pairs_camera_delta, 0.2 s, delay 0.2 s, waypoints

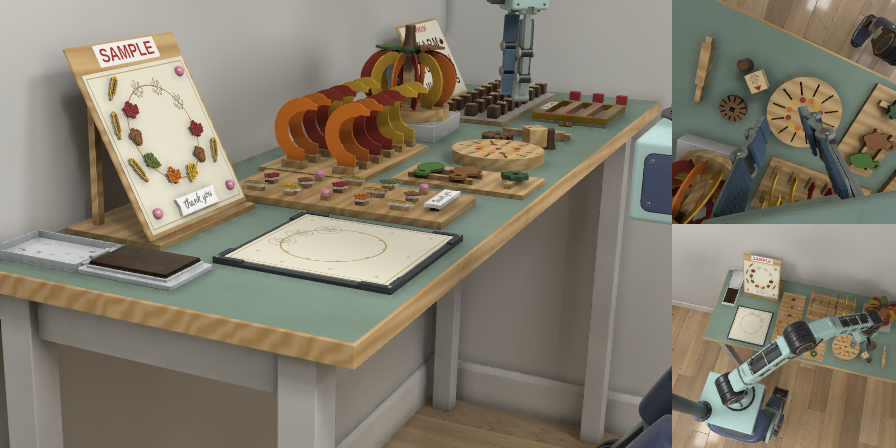R 285 -223 1776, -2 95 30, 19 30 -94, 44. Base. Camera 401, 2 -96 -28

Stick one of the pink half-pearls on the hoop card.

position x=-36 y=+6 z=-40 rotation rx=-0.8 ry=+4.3 rz=+1.2 grip=-1 | base forward=-1 left=+0 turn_left=+0.0
